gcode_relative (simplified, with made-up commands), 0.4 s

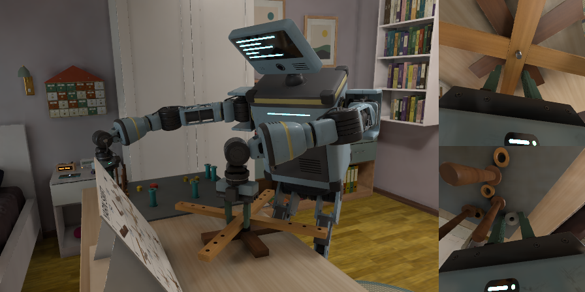R 498 -673 23, -2 0 -100, 99 17 -2, 29. L 592 25 64, 1 0 -100, -10 99 0, 44. Base. Camera 1341 469 482, -81 -54 -22, -55 84 -3

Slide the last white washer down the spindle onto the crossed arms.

T1 G91 G1 X0.1 Y0.0 Z35.5 A0.0 B0.0 C0.0 S20.7
T2 G91 G1 X-6.4 Y7.2 Z30.9
